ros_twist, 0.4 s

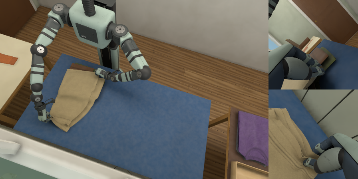R 679 -68 30, -10 12 -99, 95 30 -6, 0, tips 12 32 104, 18 43 106, 3 43 106, -11 39 102. L 211 76 45, -13 -50 -86, 2 86 -50, 0, tips 16 -33 106, 18 -44 106, 3 -43 105, -11 -38 102. Base. Camera 753 515 1175, -42 -9 -91, -37 93 7

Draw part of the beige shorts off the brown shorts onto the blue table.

right_twist: {linear: {x: 0.000, y: 0.000, z: 0.000}, angular: {x: 0.00, y: 0.00, z: 0.00}}
right_gripper: {position: 0.000}
right_thumb: {thumb_x: 0.000, thumb_y: 0.000, thumb_z: 0.000}
right_index: {index_x: 0.000, index_y: 0.000, index_z: 0.000}
right_middle: {middle_x: 0.000, middle_y: 0.000, middle_z: 0.000}
right_ring: {ring_x: 0.000, ring_y: 0.000, ring_z: 0.000}
left_twist: {linear: {x: 0.000, y: 0.000, z: 0.000}, angular: {x: 0.00, y: 0.00, z: 0.00}}
left_gripper: {position: 0.000}
left_thumb: {thumb_x: 0.004, thumb_y: -0.014, thumb_z: -0.012}
left_index: {index_x: -0.001, index_y: 0.009, index_z: -0.007}
left_middle: {middle_x: 0.000, middle_y: 0.006, middle_z: -0.003}
left_ring: {ring_x: 0.001, ring_y: 0.003, ring_z: -0.001}
cmd_vel: {linear: {x: 0.000, y: 0.000}, angular: {z: 0.000}}
